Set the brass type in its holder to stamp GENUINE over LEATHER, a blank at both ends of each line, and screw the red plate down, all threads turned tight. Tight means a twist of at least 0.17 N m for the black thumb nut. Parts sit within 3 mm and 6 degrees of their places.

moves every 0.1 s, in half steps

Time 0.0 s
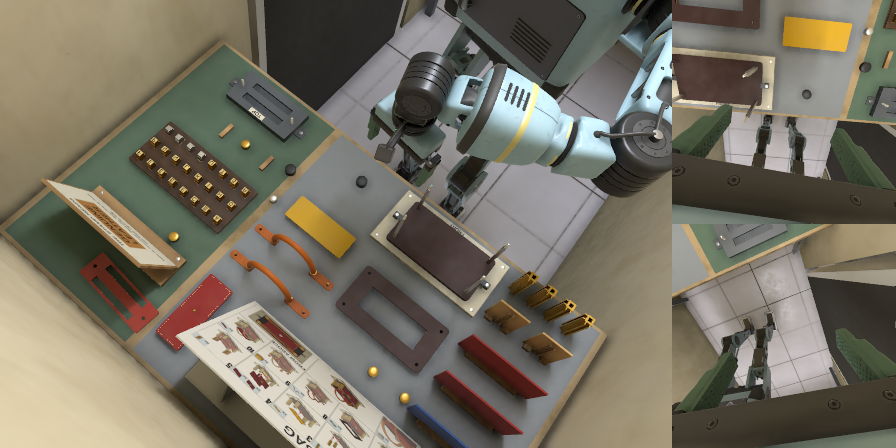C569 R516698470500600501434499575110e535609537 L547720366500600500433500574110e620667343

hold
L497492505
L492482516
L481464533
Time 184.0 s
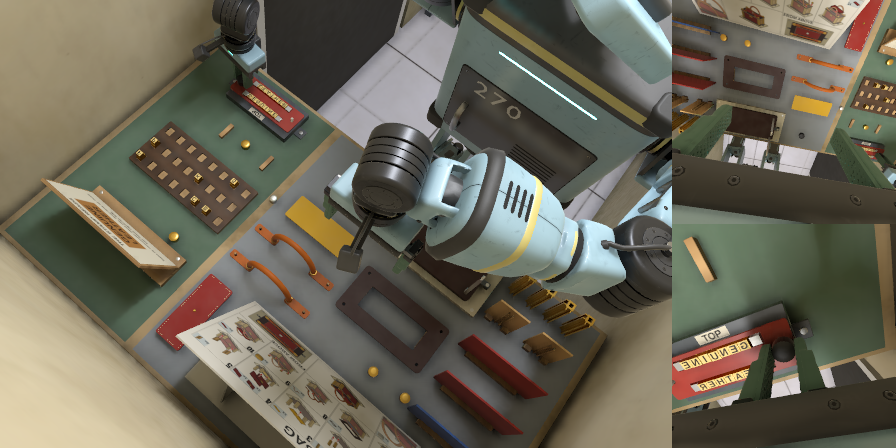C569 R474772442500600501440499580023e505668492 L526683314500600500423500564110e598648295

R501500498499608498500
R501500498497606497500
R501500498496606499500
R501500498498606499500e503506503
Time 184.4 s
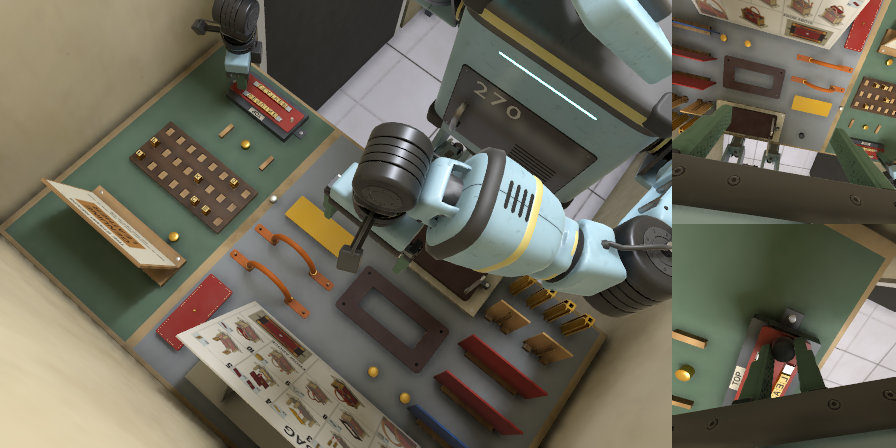C569 R474772441500600501517499599023e505668492 L526683314500600500423500564110e598648295

R501500498498606499500
R499500498498606499500
R499500498499608498500
R499500498499608498500
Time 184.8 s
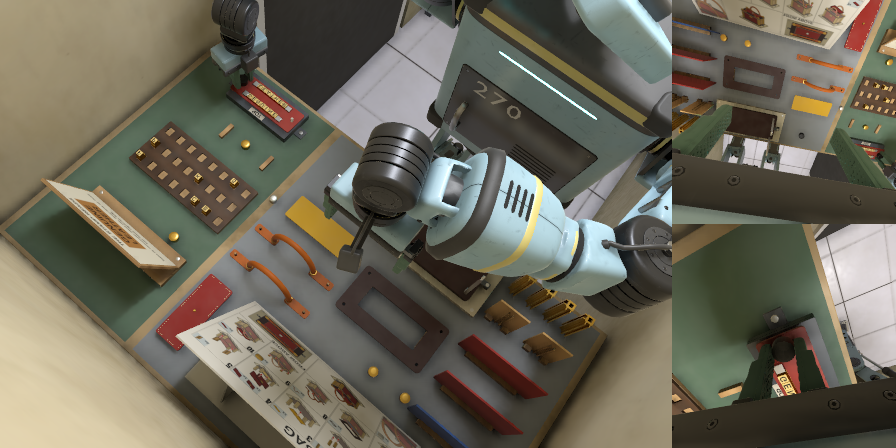C569 R473772441500600500583500555023e505669492 L526683314500600500423500564110e598648295

R501500498498596499500e503506503
R500500500500556500500
R500500500500518500500
hold
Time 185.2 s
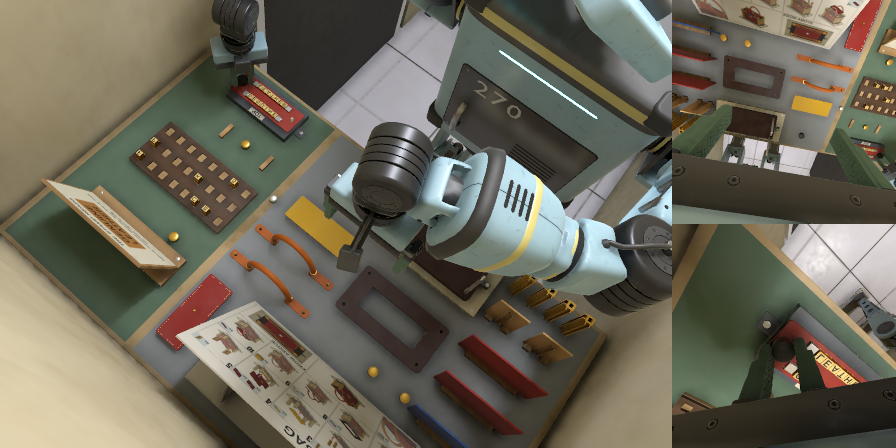C569 R473772441500600500597500523023e506669492 L526683314500600500423500564110e598648295

hold
R501500498500500500510
hold
hold
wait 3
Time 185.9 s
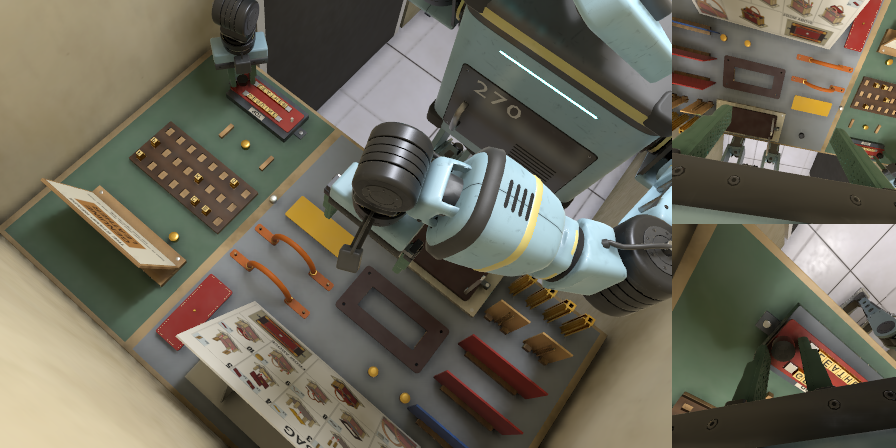C569 R473772441500600500597500523033e506669492 L526683314500600500423500564110e598648295

R500500500
hold
R499500502500490500500
R501500502500450500500
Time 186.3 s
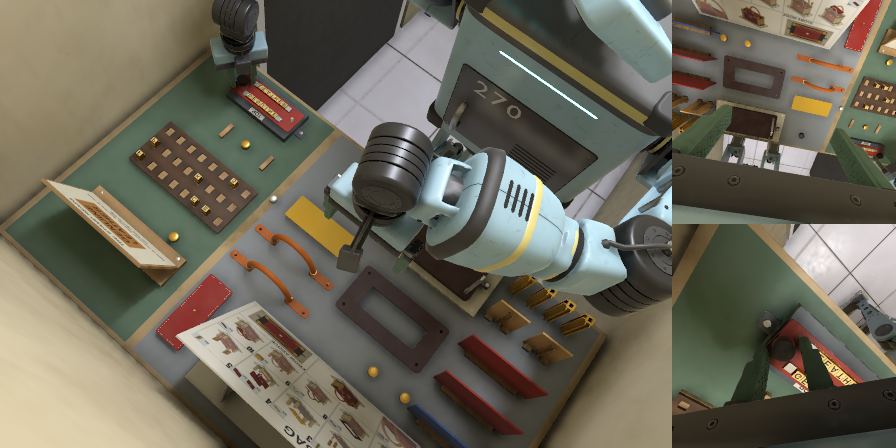C569 R473772441500600500595500531033e505669492 L526683314500600500423500564110e598648295

R502500501500412500500
R500500500499396502500
R500500500499394502500
R501500502499394502500e503498503
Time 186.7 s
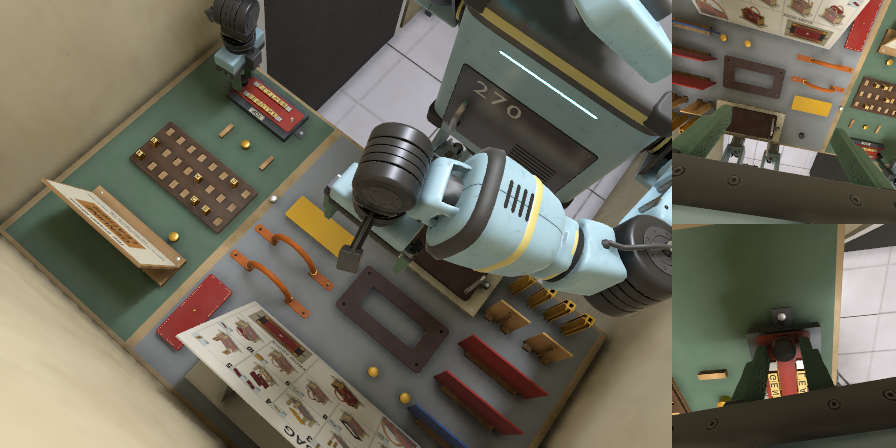C569 R474772441500600500546500589033e505668492 L526683314500600500423500564110e598648295

R499500502499392502500
R499500502501392502500
R499498502502394501500
R499500502500394500500e500502500
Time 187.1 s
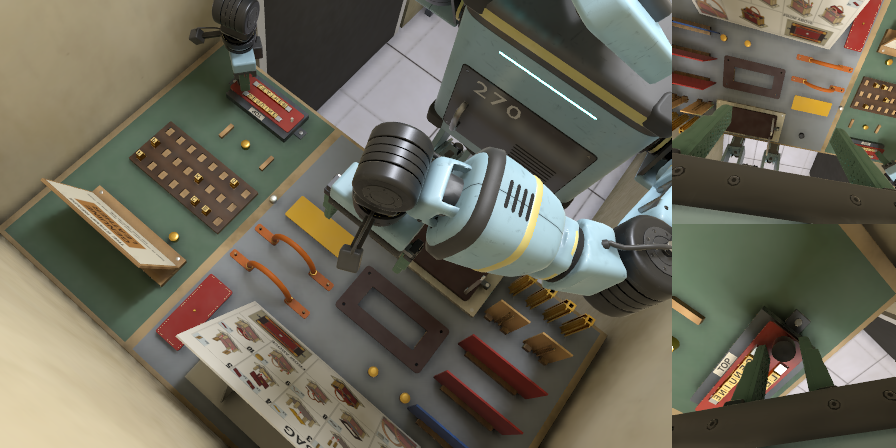C569 R474772441500600500467500594033e505668492 L526683314500600500423500564110e598648295

R498500501499394502500
R499500502499394502500
R500500500501392502500
R498500499501394502500
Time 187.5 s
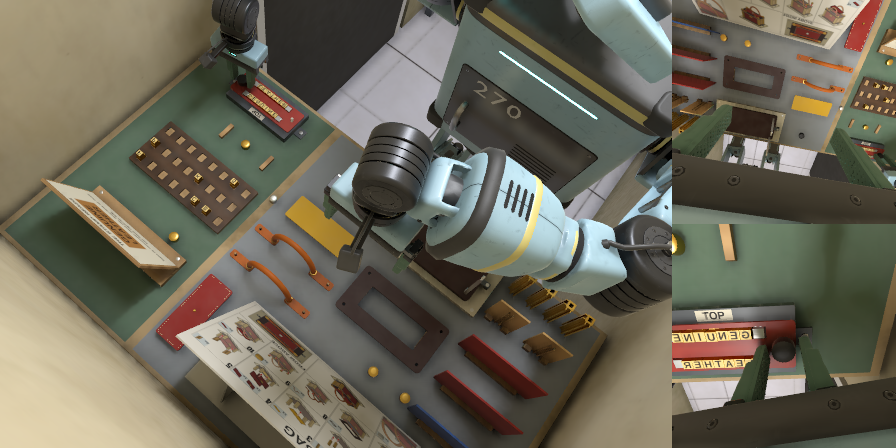C569 R473772442500600500409500540033e505667492 L526683314500600500423500564110e598648295

R500500500500394500500e500502500
R498500499500392500500
R498500499499392502500
R498500499499394502500
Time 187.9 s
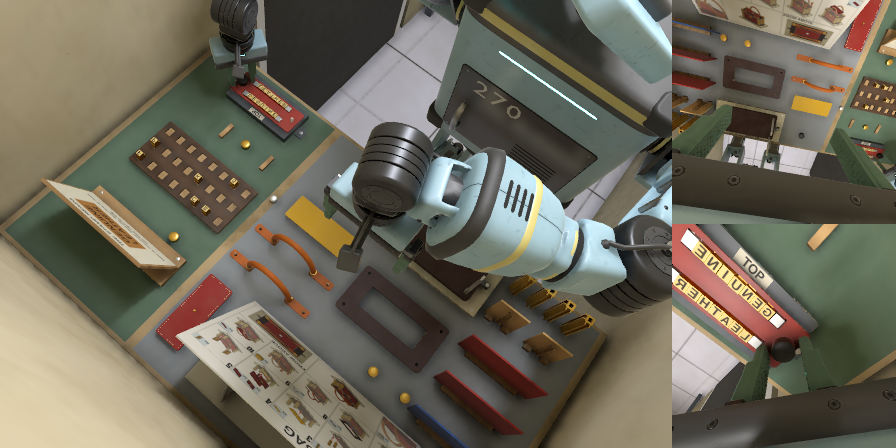C569 R473772442500600500408500461033e505667492 L526683314500600500423500564110e598648295

R498500499499394502500
R499500498499394502500e500502500
R501500498499394502500
R501500498499394502500
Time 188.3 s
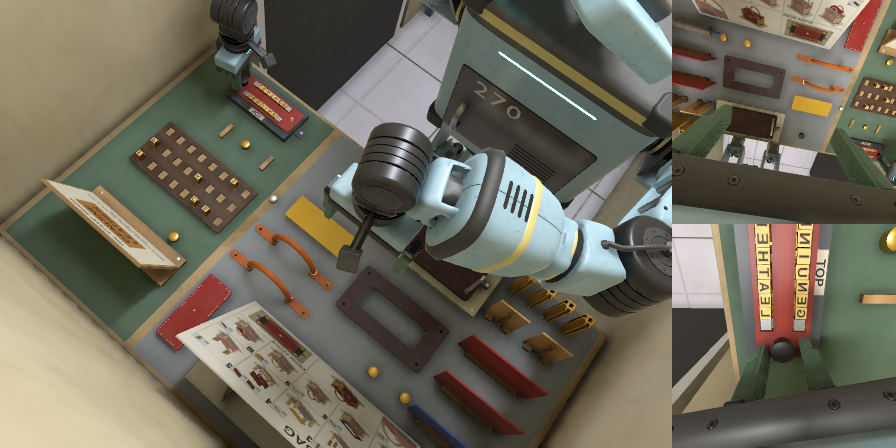C569 R473772441500600499465500406033e504667491 L526683314500600500423500564110e598648295

R500498500501394502500
R500500500501392502500
R501500498499402502500e500502500
R501500498500444500500
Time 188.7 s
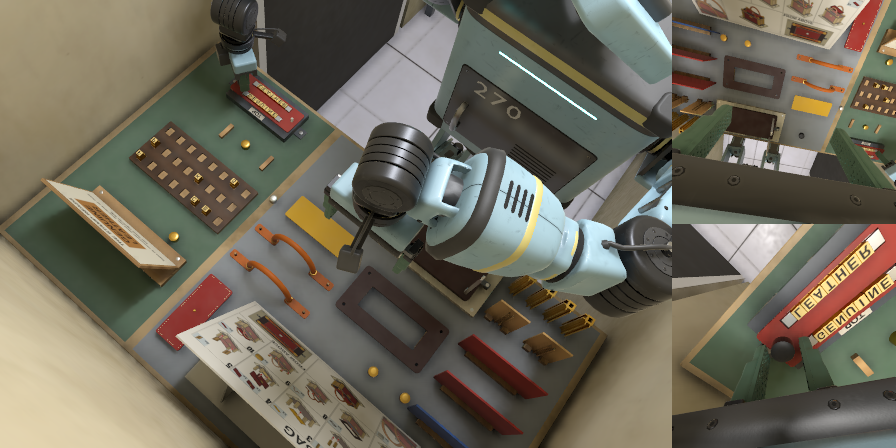C569 R473772441500600500537500407033e504667491 L526683314500600500423500564110e598648295

R500500500500482500500
hold
R500500500500500500466
hold
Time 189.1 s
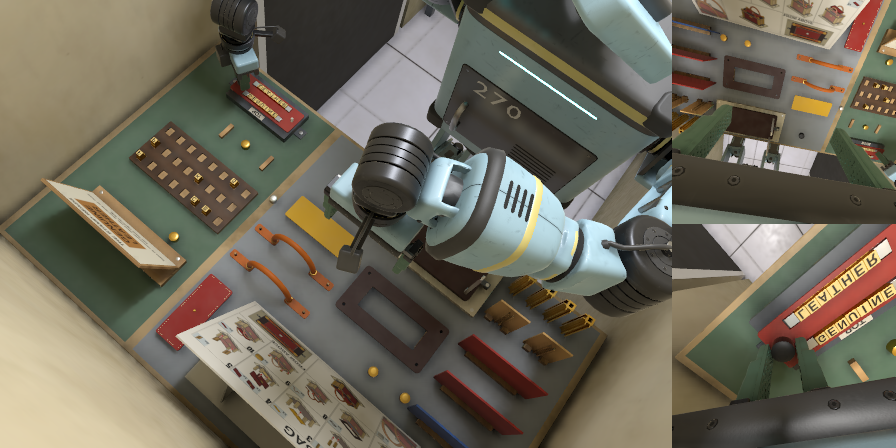C569 R473772441500600500540500408024e504667491 L526683314500600500423500564110e598648295

hold
hold
R501500498500512500500
R501500498498550499500
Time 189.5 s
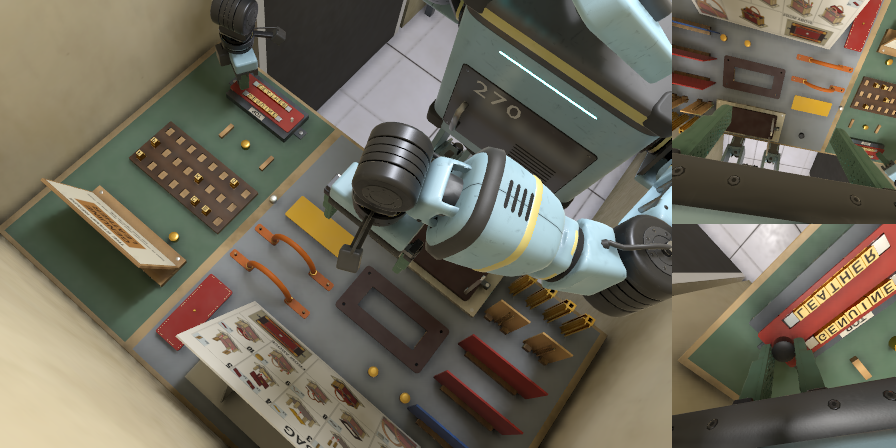C569 R473772441500600500532500405023e504667491 L526683314500600500423500564110e598648295

R500500500498588499500
R500500500499604498500
R500500500499606498500e503506503
R500500500499606498500
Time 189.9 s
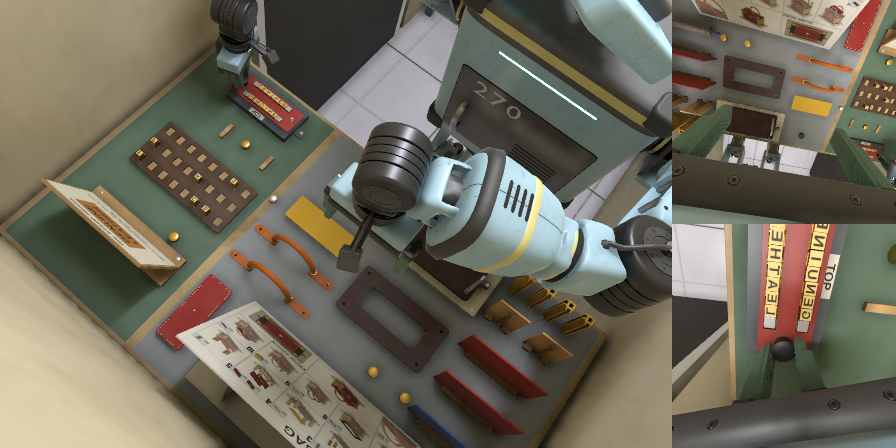C569 R473772442500600500456500410023e504667491 L526683314500600500423500564110e598648295

R500500500499608498500
R500500500501608498500
R500500500501606498500
R500500500501606498500e501504502
